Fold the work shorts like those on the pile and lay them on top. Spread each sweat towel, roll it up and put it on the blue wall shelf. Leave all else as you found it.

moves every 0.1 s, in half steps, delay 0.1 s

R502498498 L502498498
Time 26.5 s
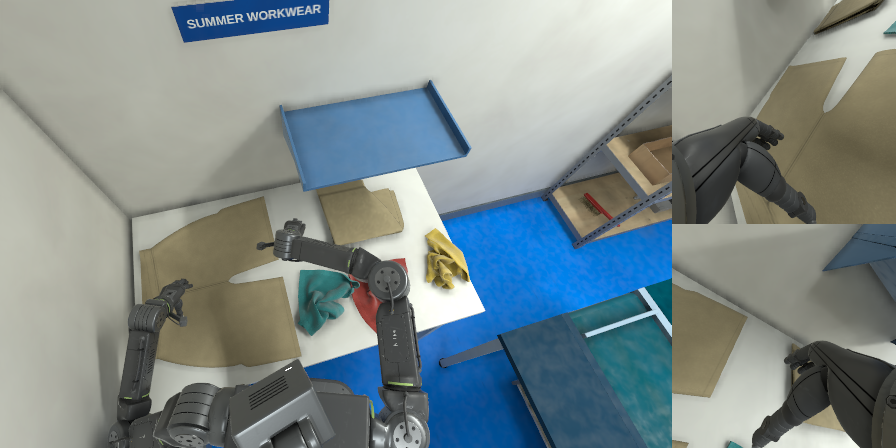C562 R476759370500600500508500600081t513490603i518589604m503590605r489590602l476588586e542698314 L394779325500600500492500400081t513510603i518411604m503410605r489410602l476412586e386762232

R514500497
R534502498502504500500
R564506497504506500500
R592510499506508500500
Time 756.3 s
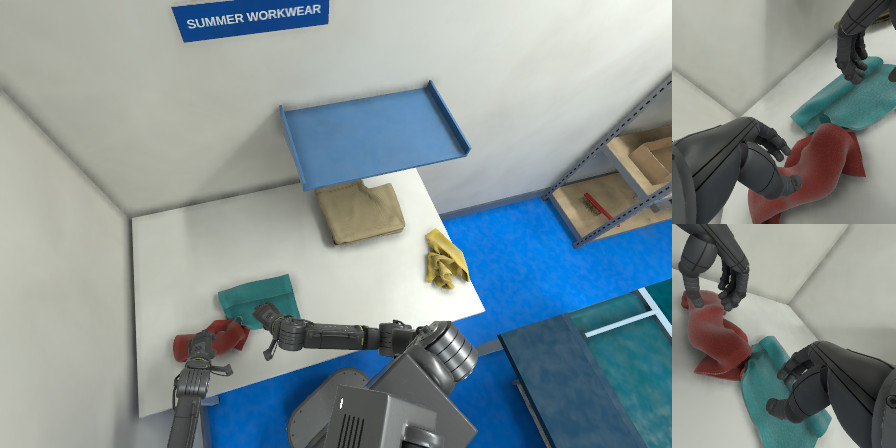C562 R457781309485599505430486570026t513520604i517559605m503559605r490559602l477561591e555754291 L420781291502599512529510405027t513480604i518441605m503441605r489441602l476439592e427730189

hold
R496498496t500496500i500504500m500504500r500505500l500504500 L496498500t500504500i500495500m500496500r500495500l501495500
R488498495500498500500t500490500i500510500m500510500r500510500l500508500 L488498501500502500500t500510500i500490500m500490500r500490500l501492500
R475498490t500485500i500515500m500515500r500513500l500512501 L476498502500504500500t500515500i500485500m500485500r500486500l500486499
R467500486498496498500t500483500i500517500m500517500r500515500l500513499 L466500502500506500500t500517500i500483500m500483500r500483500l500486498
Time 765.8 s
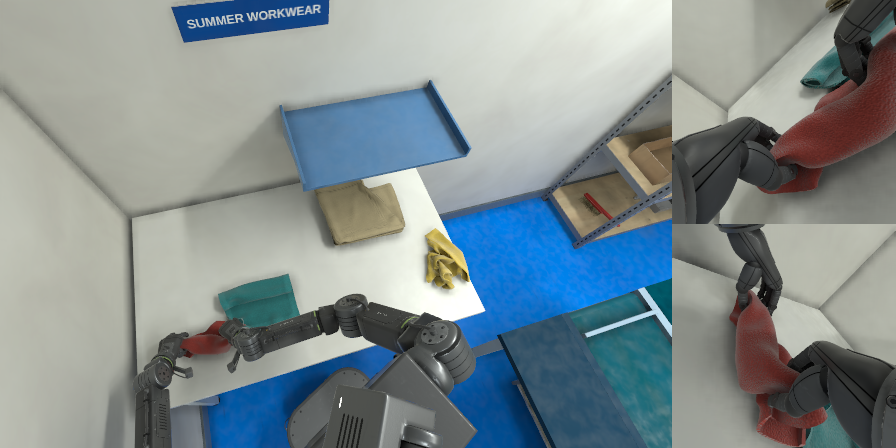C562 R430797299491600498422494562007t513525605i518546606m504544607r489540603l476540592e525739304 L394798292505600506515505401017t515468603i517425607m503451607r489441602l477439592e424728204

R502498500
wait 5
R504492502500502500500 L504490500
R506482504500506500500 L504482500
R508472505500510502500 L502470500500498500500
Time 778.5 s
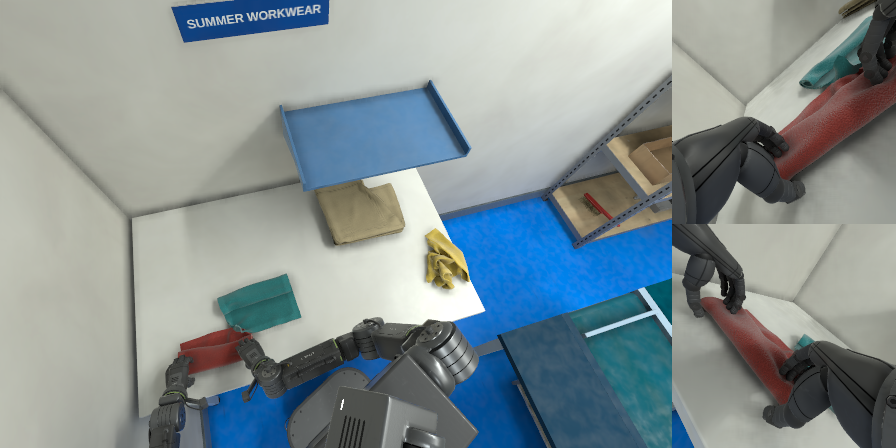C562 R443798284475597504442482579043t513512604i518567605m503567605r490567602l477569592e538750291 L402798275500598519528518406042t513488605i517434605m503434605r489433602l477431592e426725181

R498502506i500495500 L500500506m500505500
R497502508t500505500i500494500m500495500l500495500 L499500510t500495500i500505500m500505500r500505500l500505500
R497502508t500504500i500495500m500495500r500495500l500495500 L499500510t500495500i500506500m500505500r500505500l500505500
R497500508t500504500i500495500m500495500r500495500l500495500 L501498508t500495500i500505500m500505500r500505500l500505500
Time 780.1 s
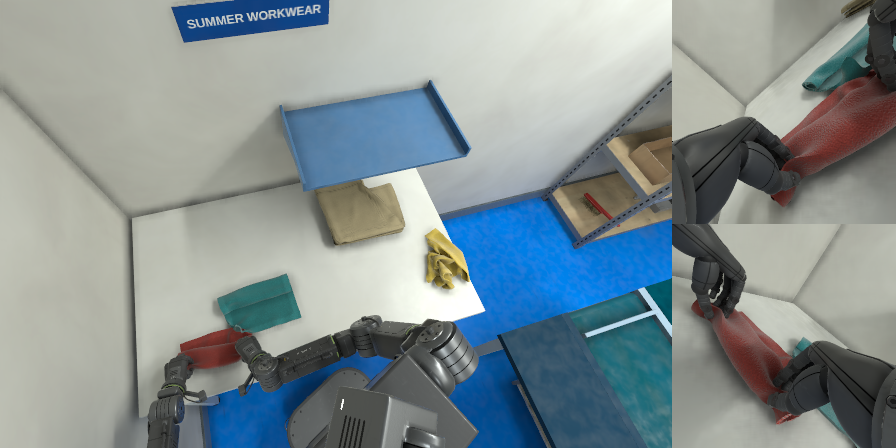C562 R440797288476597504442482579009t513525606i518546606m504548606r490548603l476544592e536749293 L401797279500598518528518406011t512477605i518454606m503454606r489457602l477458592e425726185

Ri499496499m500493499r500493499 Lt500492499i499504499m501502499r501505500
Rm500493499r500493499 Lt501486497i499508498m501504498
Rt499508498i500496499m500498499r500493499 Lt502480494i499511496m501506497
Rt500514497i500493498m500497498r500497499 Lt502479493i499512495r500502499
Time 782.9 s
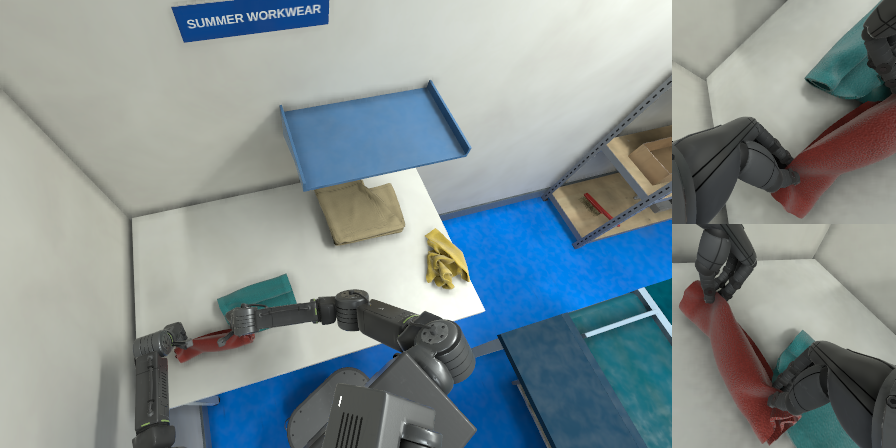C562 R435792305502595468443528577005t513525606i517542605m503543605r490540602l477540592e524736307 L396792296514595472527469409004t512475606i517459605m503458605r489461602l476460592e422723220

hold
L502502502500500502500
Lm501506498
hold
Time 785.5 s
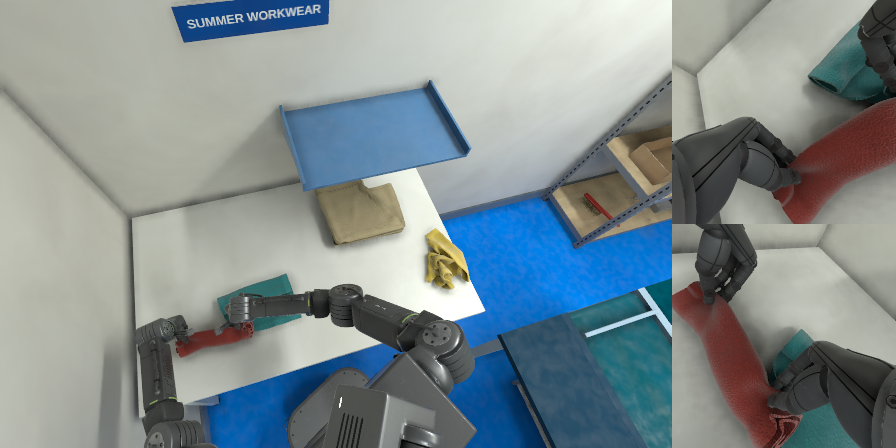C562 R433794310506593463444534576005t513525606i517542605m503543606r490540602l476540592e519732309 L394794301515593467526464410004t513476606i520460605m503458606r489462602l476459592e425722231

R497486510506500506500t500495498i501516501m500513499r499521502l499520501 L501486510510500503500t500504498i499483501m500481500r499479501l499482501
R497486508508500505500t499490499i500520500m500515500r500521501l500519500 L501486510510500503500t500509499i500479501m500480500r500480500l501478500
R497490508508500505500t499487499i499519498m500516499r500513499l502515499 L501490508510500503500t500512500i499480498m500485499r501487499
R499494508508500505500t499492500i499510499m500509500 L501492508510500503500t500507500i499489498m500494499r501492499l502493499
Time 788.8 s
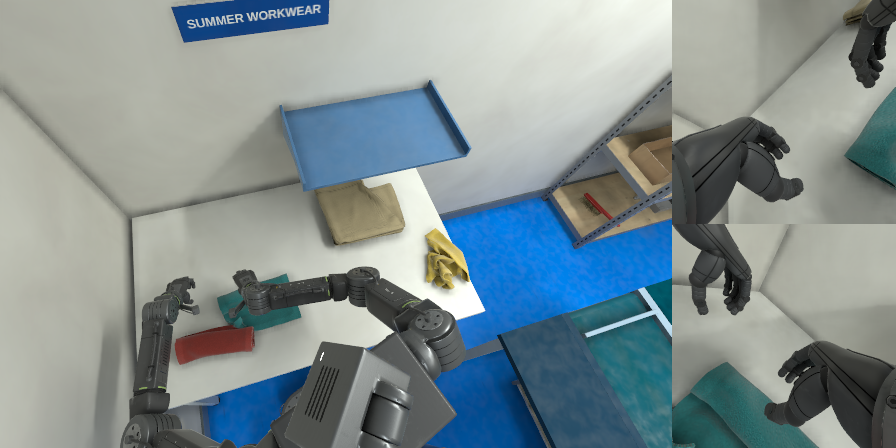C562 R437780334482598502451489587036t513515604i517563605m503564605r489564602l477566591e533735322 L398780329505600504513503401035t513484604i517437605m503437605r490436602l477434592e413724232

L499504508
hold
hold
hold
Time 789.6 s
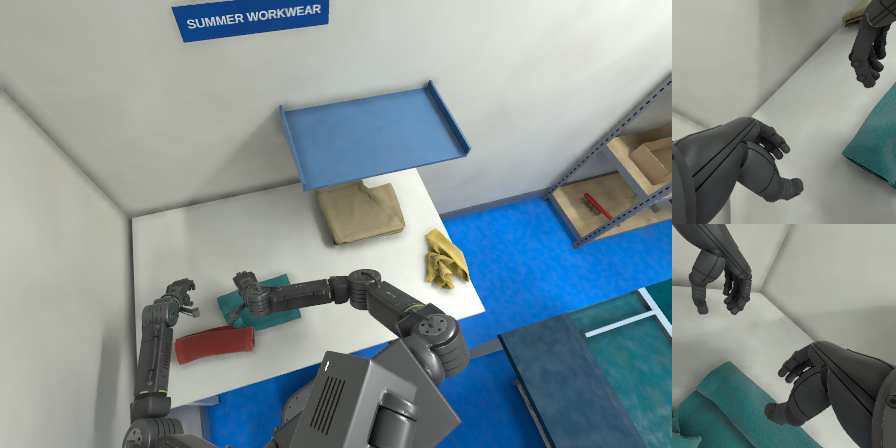C562 R437780334483598502451489587036t513515604i517563605m503564605r489564602l477566591e532735322 L398780329505600504513503401035t513484604i517437605m503437605r490436602l477434592e413724233

hold
R510498503t500497500i500503500m500503500r500503500l500503500 L512498501500498500500t500504500i500496500m500496500r500497500l500497500
R521498511498500498500 L522498502498498500500
R534500520496502498500i500503500 L535498508496496498500r500497500
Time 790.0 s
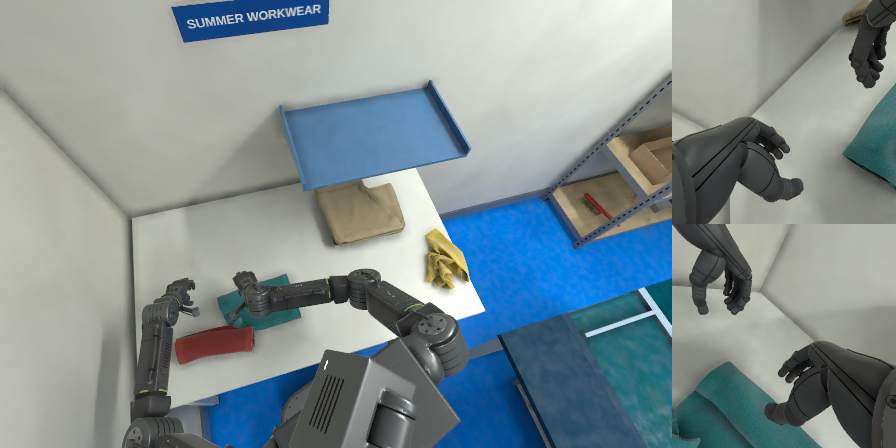C562 R438780334483598502451489587038t512514604i517565605m503565605r489565602l477567591e533735322 L398780329505600504514503401038t512486604i517435605m503435605r490435602l477433592e413725233

R542500529494502496500 L545500511496494498500
R548502533494502496500 L551500514496492498500
R550502532492502497500 L555502514494492498500
R550502532492502497500 L555502512494492498500
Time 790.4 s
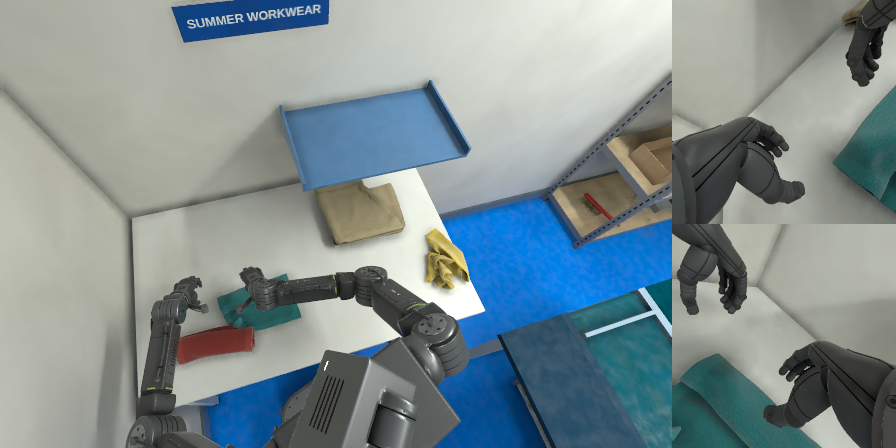C562 R444780339485599499452493587042t512512604i517567605m503567605r489567602l477568591e540735325 L405781331506600502517501401042t512488604i517434605m503433605r490433602l477432592e415726234

R553504534492502497500 L553506512494490498500
R551506534492502495500e540490523 L553508512494490498500
R551508534492502495500e538488523 L553510512492490497500
R548510533490502495500 L553514512490488497500
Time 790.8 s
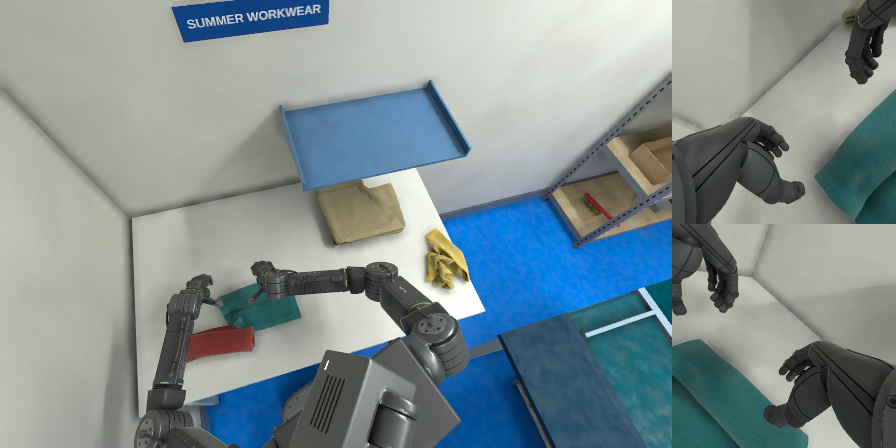C562 R452781344487599494453499588042t512512604i517567605m503567605r489567602l477568591e547734329 L414782333507600498522497403042t512488604i517433605m503433605r490433602l477432592e418729237

R548516533487504493500 L549518513490486497500
R544524529483504491500 L541526511488486497500
R538532525481504491500 L531534508486486495500
R523542516481504491500 L516542505486488495500
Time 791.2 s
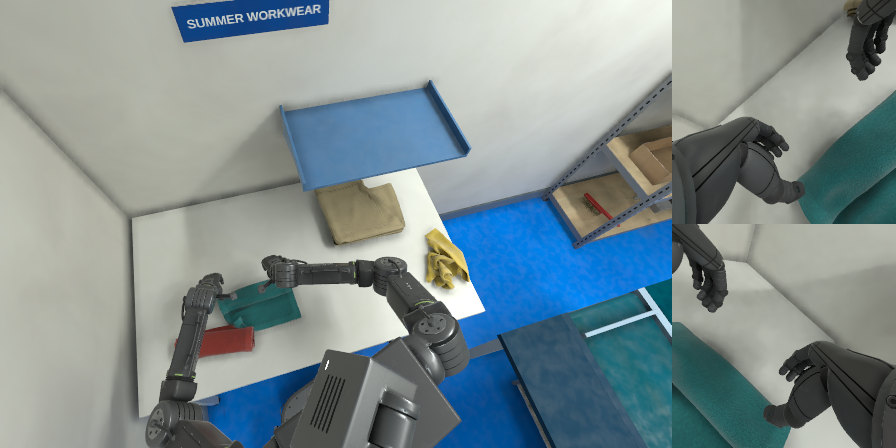C562 R460785350491599487454508589042t512512604i517567605m503567605r489567602l477568591e551733331 L421786335509599492530490405042t512488604i517433605m503433605r490433602l477432592e422731242

R513550511483502491500 L508548501488494495500
R504556504487500493500 L504550500488498497500
R502556500489500493500 L502550498490500497500
R502548498 L502542500
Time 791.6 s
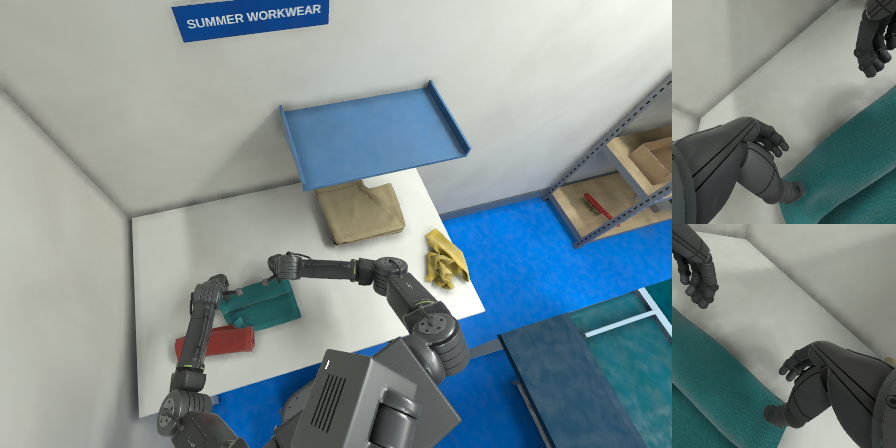C562 R462793351495597478456518588042t512512604i517567605m503567605r489567602l477568591e549734329 L423794336513598485533482407042t512488604i517433605m503433605r490433602l477432592e426732247

R502536498496500498500 L502534498
R502522498 L500520498498500500500
hold
hold
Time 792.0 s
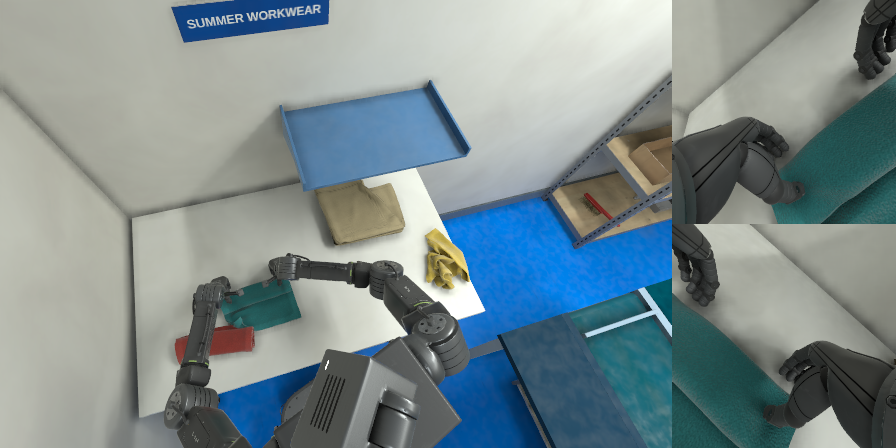C562 R462799351497597475456521587042t512512604i517567605m503567605r489567602l477568591e548735328 L423799336514598483532479408042t512488604i517433605m503433605r490433602l477432592e428733249

hold
Rt500499500
hold
R502500496t500505500i500495500m500495500r500495500l500494500 L502500496t500494500i500505500m500505500r500505500l500505500
R505498492 L505498492
R507498489i500495500m500495500r500495500l500494500 L505498488i500505500m500505500r500505500l500505500
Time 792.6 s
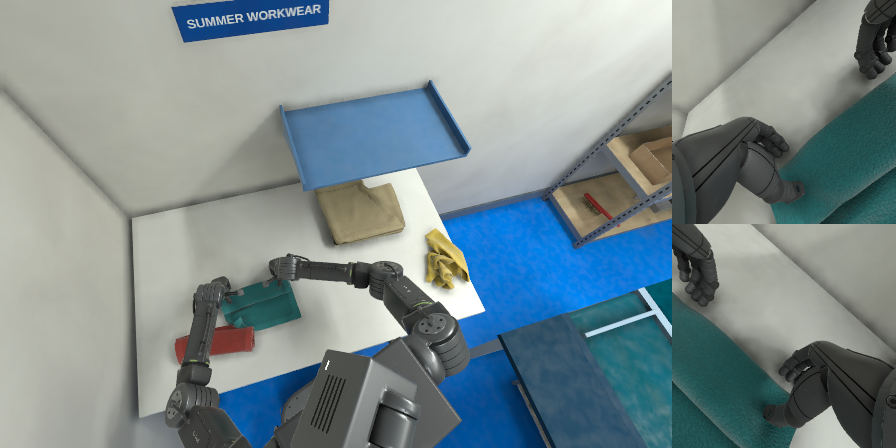C562 R462799351497597475456521587036t512514604i517563605m503563605r489563602l477564591e548735328 L423799335513597482532479408036t512486604i517437605m503437605r490436602l477435592e428733249

R507498489t500504500i500495500m500496500r500495500l500494500 L505496488t500495500i500504500m500505500r500505500l500505500
R505498492t500504500i500495500m500496500r500495500l500494500 L505498490t500496500i500504500m500505500r500505500l500505500
R503498492t500503500i500495500m500496500r500495500l500495500 L503498490t500496500i500504500m500505500r500505500l500505500
R503496492t500503500i500495500m500496500r500495500l500495500 L503498490t500496500i500504500m500505500r500505500l500505500
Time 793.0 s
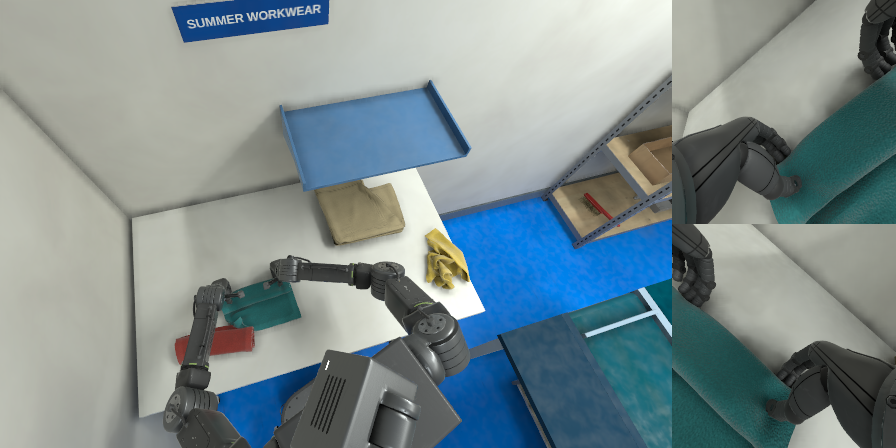C562 R463799349497597475456521587025t513520604i517557605m503558605r489557602l476557591e549736328 L423799334513598482532479408025t512480604i517442605m503442605r490442602l477441592e427733247

R505498492t500503500i500495500m500496500r500496500l501495500 L503498490t500496500i500504500m500505500r500505500l500505500
R505498492t500503500i500495500m500495500r500495500l501495500 L505498492t500496500i500504500m500505500r500505500l500505500
R505498490t500504500i500494500m500495500r500495500l500495500 L505498492t500496500i500504500m500505500r500505500l500505500
R505496490t499504500i500494500m500495500r500495500l500496500 L505498490t500495500i500505500m500506500r500505500l500505500
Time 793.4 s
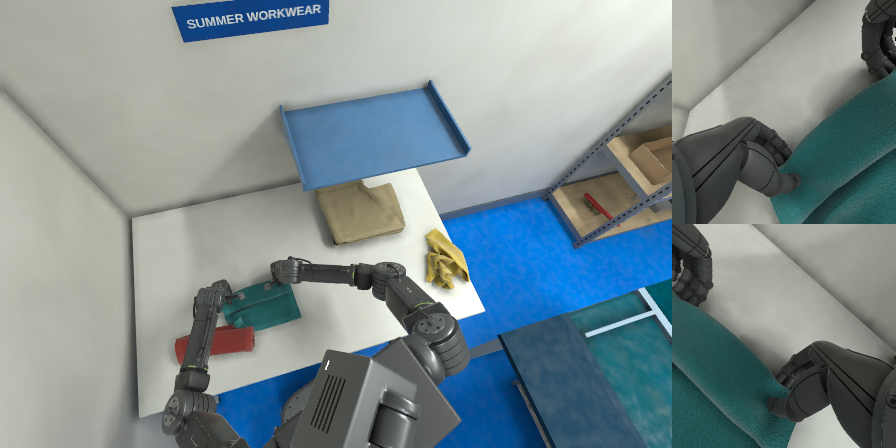C562 R464798348497597475456521587018t513522604i518552606m503553605r489551602l477551592e550736327 L424798333513598482532479408018t512477605i517446605m503448606r490448602l477448592e427734245

Rt499505500i500493500m500495500r500495500l500496500 L503498490t500494500i500505500m500506500r500505500l500505500
R504498494t499506500i500493499m500495500r500495500l500495500 L503498492t500494500i500505500m500506500r500505500l500505500
Rt500507500i500492499m500494500r500495500l500495500 Lt500493500i500506500m500506500r500506500l500505500
Rt499508499i500492498m500494499r500495500l500495500 Lt500492499i500506500m500507499r500506500l500505500
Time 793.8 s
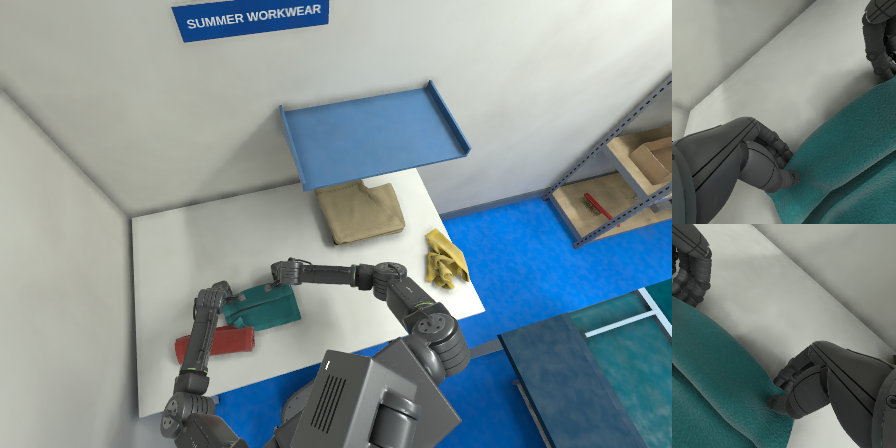C562 R464798347497597475456521587010t513524605i518546606m503548606r489546602l477545592e550736327 L424798332513598483532479408010t512474606i518450606m503453607r490454603l476454592e426734244

Rt499509499i500493498m500493499r500494500l500495500 Lt500496499i500507500m500508499r500506500l500505500
Rt499505499i500494498m501493499r501494500 Li500508499m500509499r500506499l501505500
R502500498i500498500m501493500 Li500509498m501508498
Rt499508498m501497499 Lt501489497i500506498m501504497
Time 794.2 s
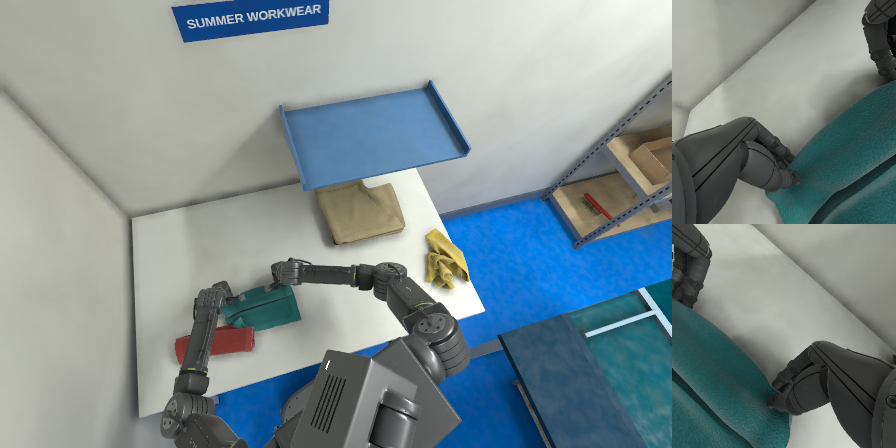C562 R464798347497597475456521587007t514524606i518543606m503544607r490540603l476540592e551736327 L424798332514598482532479408007t512477606i518456606m502458608r489461602l477460592e426734244

Rt500516496i499495498m500496497r500498499 Lt501480495i499508497m501505496
Rt500524493i498491497m500494496 Lt502474492i498511496m501507496
Rt501527491i498490496m500493496 Lt502474491i498512495
L500500498m501509495
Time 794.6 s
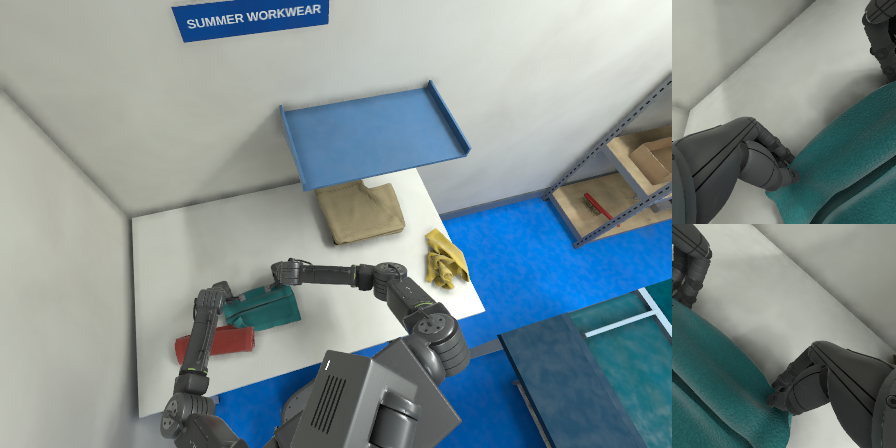C562 R464798347497597475456521587003t513527606i516542605m502544606r489539603l477540592e551736327 L424798331514598482532479408005t512474606i517456606m503456607r489461602l477460592e426734244

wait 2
R502494500504500502500i501489496 L500494498504500502500
R502486500508500503500e507496508 L500486498508500503500
R502474500515500507500 L500476498514500505500
R502466500519500509500m502493497 L500468498519500507500
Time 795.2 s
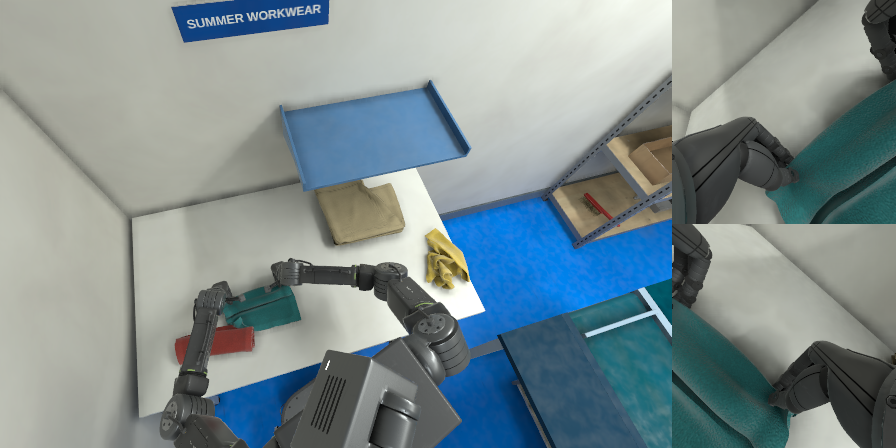C562 R464797347496597477456518588003t513527606i515542605m502543606r489539602l477540592e552736328 L424797331513598485532482407004t512473605i516456606m503457607r489461602l477460592e425734242

R502460498519500511500 L500462498521500507500e484496469
R504458496519500509500 L502460496521500507500
R505458492519500509500 L504460494519500507500
R505460488517500509500 L505462490517500507500
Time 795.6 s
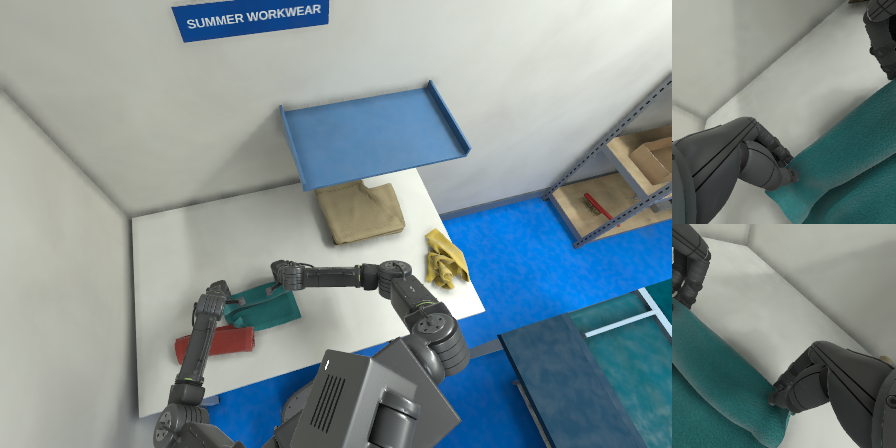C562 R464791347490599488455506589002t514528606i516542605m504543606r489539602l477540592e555736329 L424791332509600496533493406004t512473605i516456606m502456607r489461602l477460592e423734236

R509470481519500511500t501524491 L507468483519500507500
R510480475523500510500 L507474479521500507500
R512492465525500512500 L508488471523500508500
R513502461525500512500 L510498467527500510500
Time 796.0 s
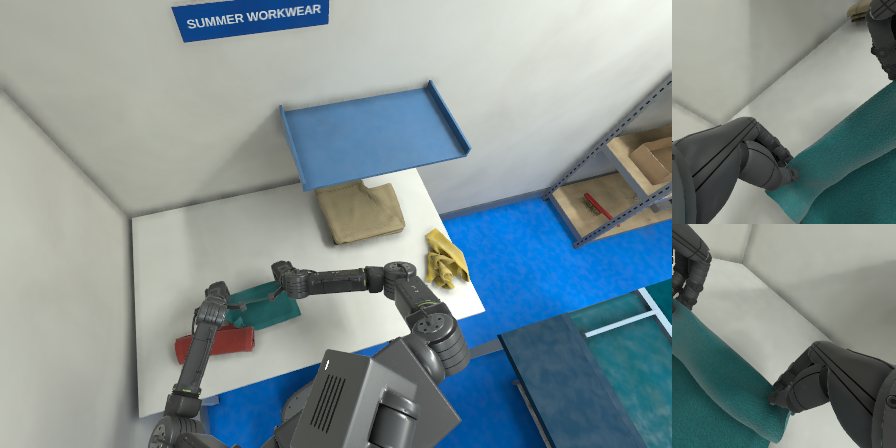C562 R465786345485599499455494589002t514528606i516542605m504543606r489539602l477540592e559738327 L425786330505600507533505406004t512472605i516455606m502456607r489461602l477460592e422735229

R513508457525500512500 L511506463527500510500
R515510457525500512500e518522475 L513510461529500510500
R515510457525500512500e516520475 L515510459529500510500
R515508457525500512500 L513508459529500510500
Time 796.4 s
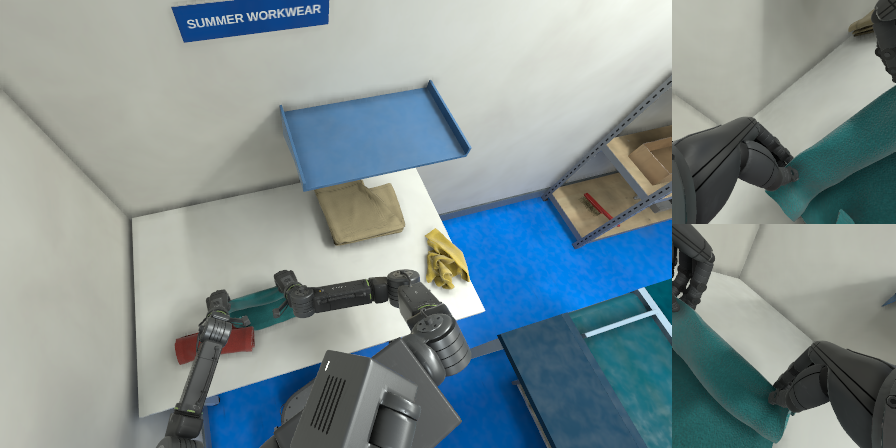C562 R467787338478597514456478587002t514529606i515543605m504544607r489539602l477540592e563742322 L426787324499598522532521408004t512472605i516455606m502456607r489461602l477460592e424739217

R515508457525500514500 L515506459529500510500
R515508457525500514500e517528457 L515506459529500510500
R513512457525500514500e518532447 L513510461527500510500
R513514459523500512500e518534439 L513514463525500508500
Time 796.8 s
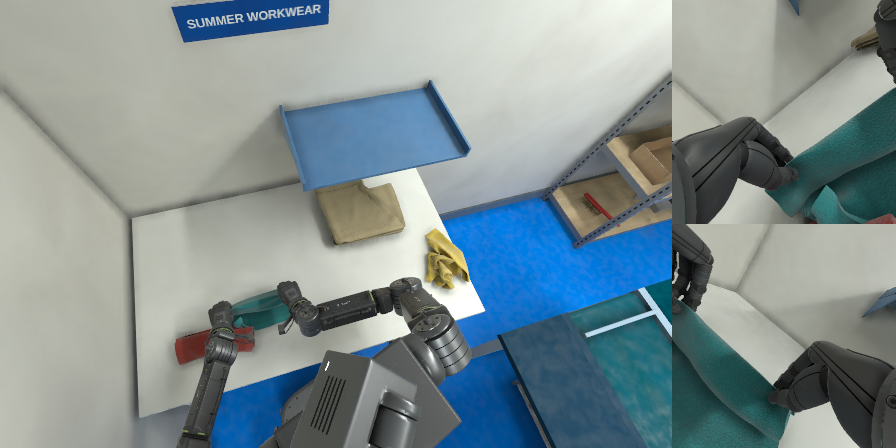C562 R469788332471592527458462583002t514529606i515543606m504544607r489539602l477540592e566746316 L428788318494592538531538413004t512472605i516455606m502455608r489461602l477460592e431743206

R513520461521500511500e515532437 L512520465523500508500
R512526465517500509500e512524447 L510526469519500507500
R510524473515500507500 L508526475514500505500
R507520481510500505500 L507522481510500505500
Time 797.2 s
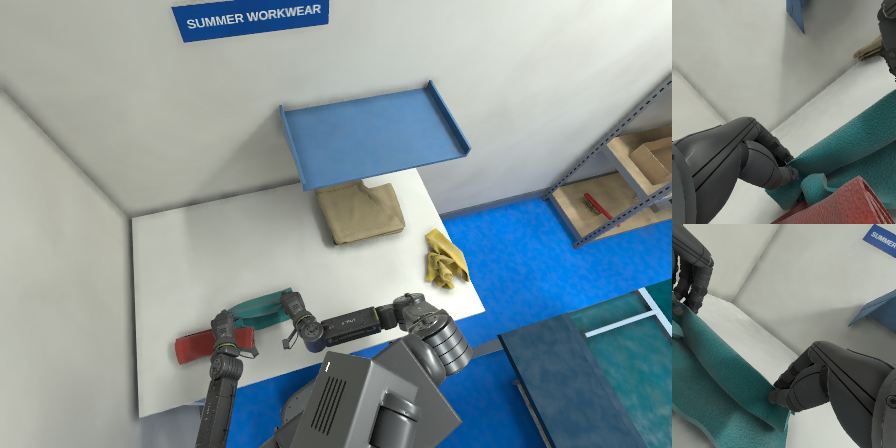C562 R470792326465586537461451578002t514529606i515543606m504544607r489539602l477540592e568750307 L430791313490587549529549418004t512472605i516455606m502455608r489461602l477460592e441747199

R505512488 L505514490508498503500
R504506494504500502500 L504506494504498502500
hold
L502500498500500500500
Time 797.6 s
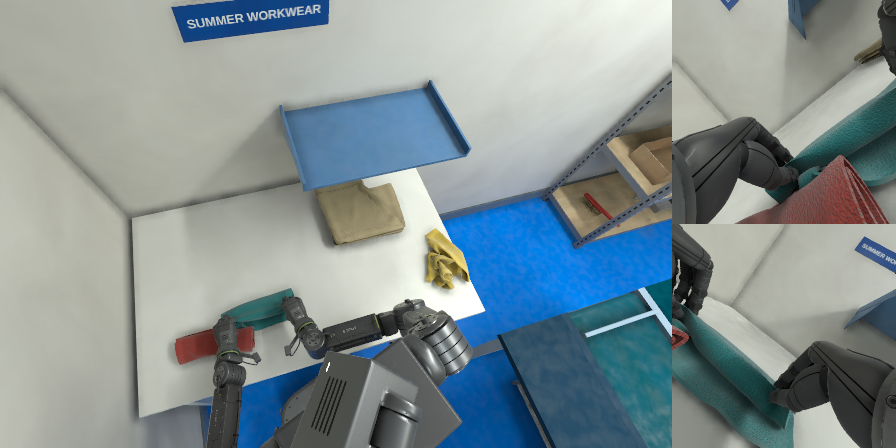C562 R471794324464584541462447576002t514529605i515543606m504544607r489539602l477540592e568751305 L430793311489585552528553420004t512471605i516455606m502455608r489461602l477460592e446749198

hold
hold
hold
hold
hold
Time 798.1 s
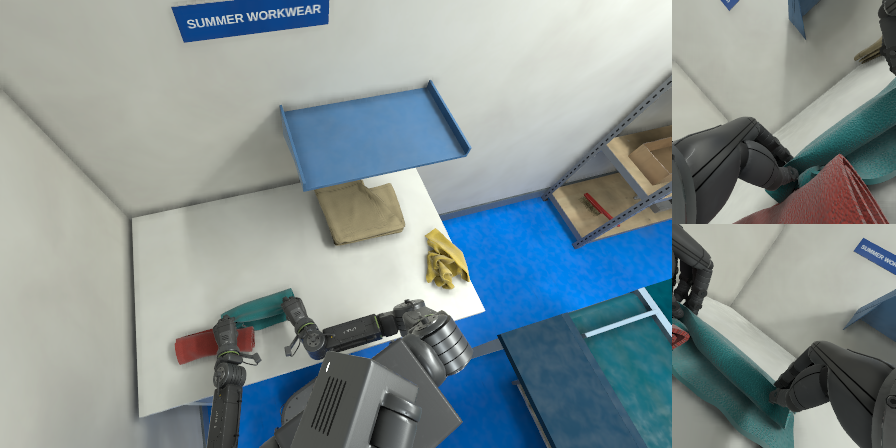C562 R471794324464584541462447576002t514529605i515543606m504544607r489539602l477540592e568751305 L430793311489585552528553420004t512472605i516455606m502455608r489461602l477460592e446749198

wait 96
R502500498
R503500492500502502500
R507502485502502502500e502510478 L502500498
R509504479504504502500e504512468 L502502498
R508504477504504502500e505514464
R508506477504504502500e503512464 L504502498
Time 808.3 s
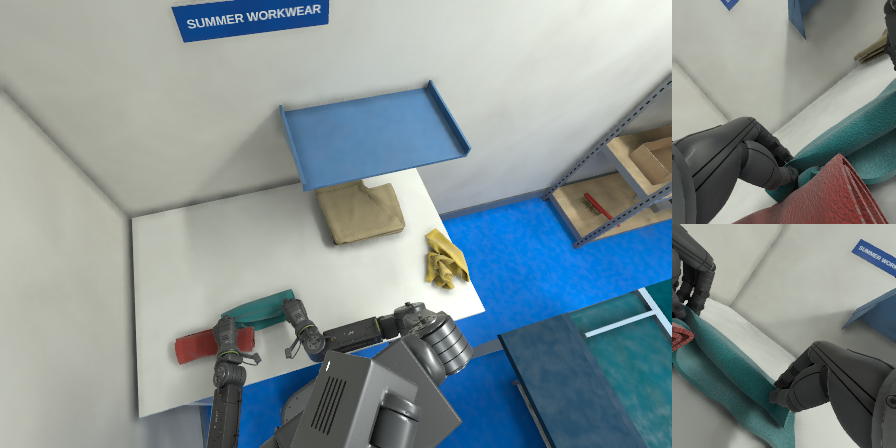C562 R472794322464583542464446576002t514529605i515543606m504544607r489539602l477540592e568752301 L430794311489585552528553420004t513472605i516455606m502455608r489461602l477460592e446749198

R508504477504504502500e504510466 L504502498
R507502483e502506476
hold
hold
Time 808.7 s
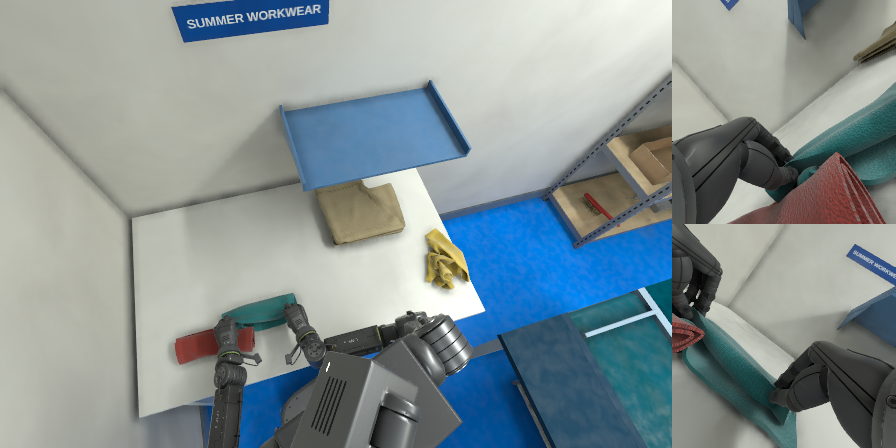C562 R473795319464582545465444575002t514529605i515543606m504544607r489539602l477540592e569754297 L431794311489585552528553420004t513472605i516455606m502455608r489461602l477460592e446749198

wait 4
L500500498
hold
hold
hold
R504502496492500497500t501520492i501490496m499494496r500501500l500501500 L500498500498500498500t502480493i500511496m501508496r500499500l499498500
R505504492485500493500t500507497i502501500m499503498r500508501l498508501e507504485 L500498500494500498500t501491497i501501499m501499498r500492501l498492501
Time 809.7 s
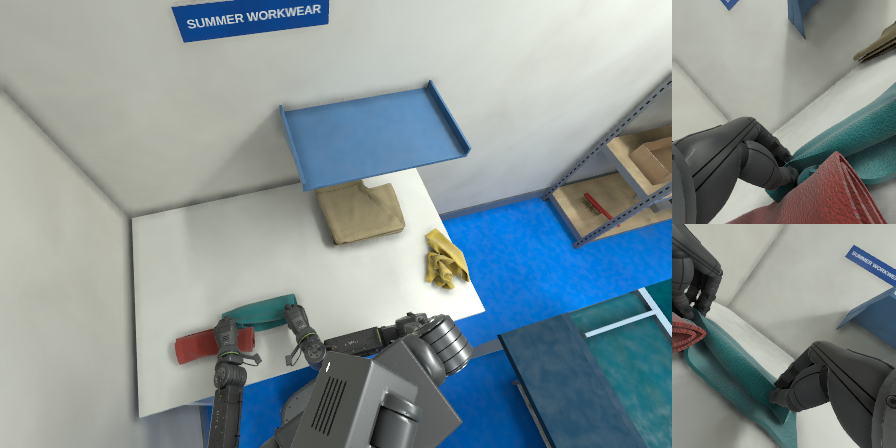C562 R473795319464582545466444575002t514529605i515543606m504544607r489539602l477540592e569754297 L430794311489585552528553420004t513472605i516455606m502455608r489461602l477460592e446749198

R505506490479500491500t499493499i502513500m499513499r499517501l499519501e509504479 L500496502488500497500t500504499i501490500m501489498r500487501l498484501
R505504492479500491500t498488499i501516499m500515499r500517500l500521500e507506479 L502496500484500495500t500509499i501487499m501485499r500486500l500483500
R503502492479500491500t498486500i500516498m500513499r501511499l502514499 L500496500481500493500t499510500i501487499m501488498r501491499
R503500492479500489500t499492500i500512498m500506499r501508499 L500496500479500493500i500492499m500495499r500492499l501494499e439472518
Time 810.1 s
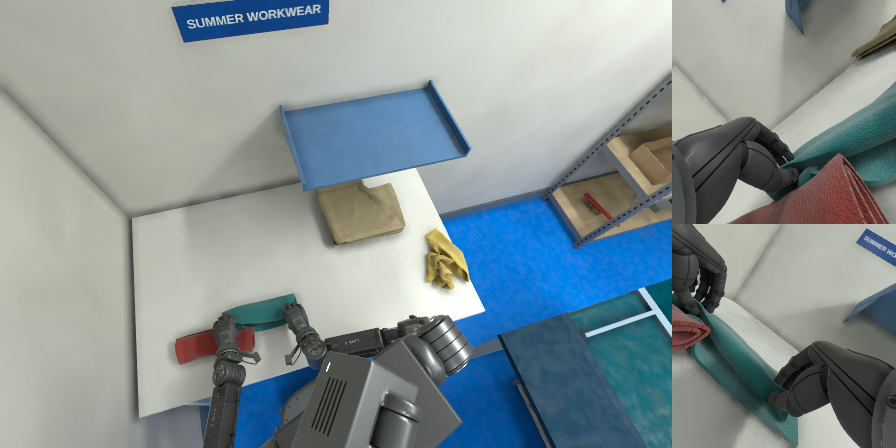C562 R474796317468588535463454581022t513522604i518557606m503558606r489555603l476559592e570754294 L430794311491588546529547417020t513476604i517445606m503443606r489447603l476444592e439746199

R503498492477500490500i500503500l501502500 L500496500479500491500t500503500i500498500l501496499
R504498494477500490500i500499501 L502496500479500491500m500501500
R504498496477500492500i500497501 L502496500479500491500r500499500
R504498496479500491500 L502496500479500493500
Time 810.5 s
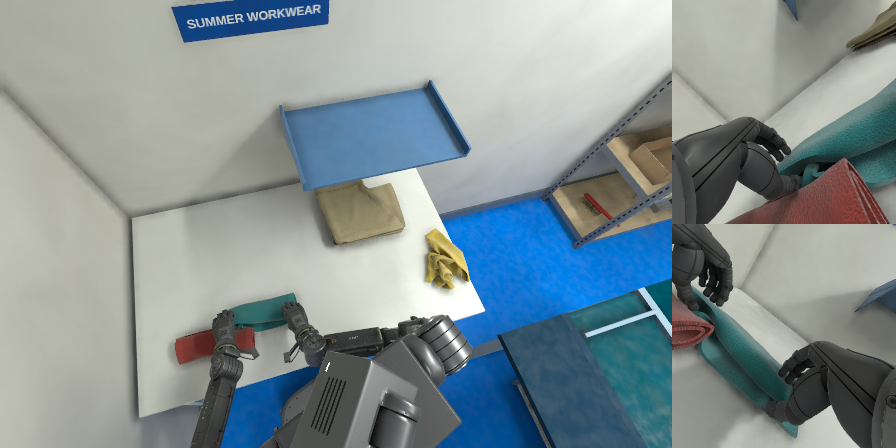C562 R474796316474594524461467586033t512517604i517563605m503562605r490561602l477563592e570754294 L430794311495593536532535412027t513480604i518441605m503441605r489441602l477439591e431742203

R502496498479500489500t500501500m500499500 L502496500482500495500
R502496498479500489500i500499500 L502496498486500495500
R502490498m501499501 L502490498490502497500
R502480498492500497500i500499500e497502492 L502482500492502497500
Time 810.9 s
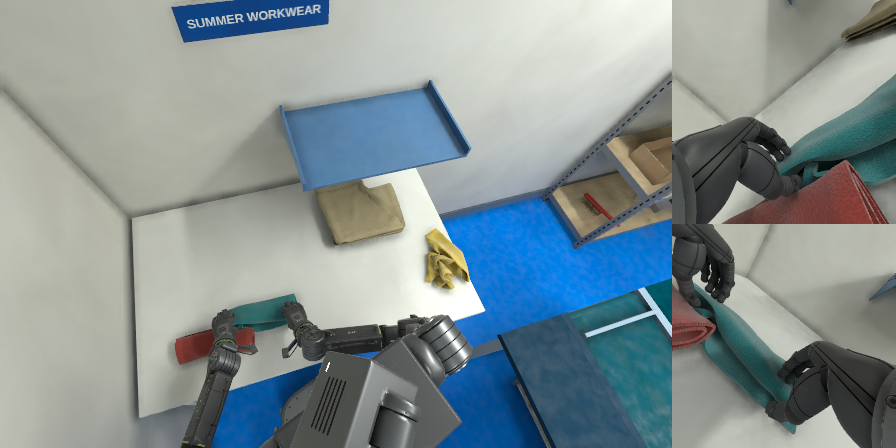C562 R474796315479597512459480589031t512518604i517562605m503562605r490561602l477563592e569754295 L430793311498596526533526409027t513481604i518441605m504441605r489441602l477439591e427740206

R502468500e500504478 L502470500494500498500
R502458500500500500500m500499500e500506468 L500462500492500499500
R500452504502500502500e499508464 L500456498494502498500
R500452506504500504500m499500499e497508462 L496454496494502498500
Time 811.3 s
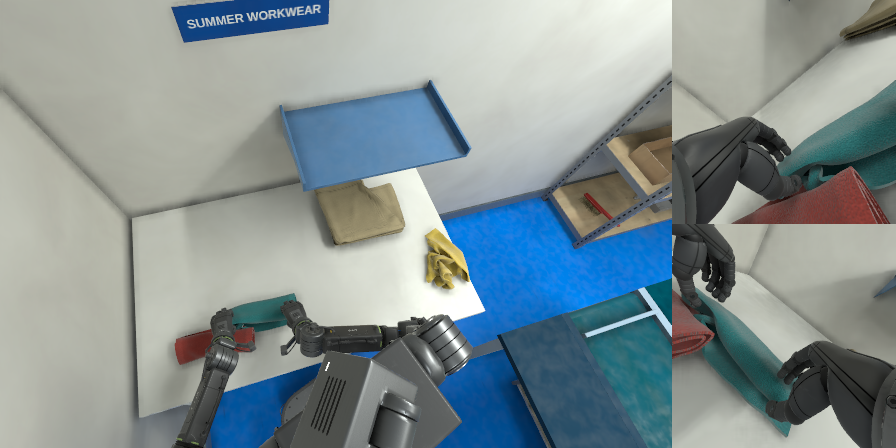C562 R474791315480597510459482590030t512518604i517561605m504561606r490561602l477563592e569755291 L430789311499597522532521408027t513481604i518441605m504441605r489441602l477439591e423737207

R499458510506500504500e496506468 L496460494494502498500
R501468510e494504474 L496468494496502498500
R500480506 L498482494
hold
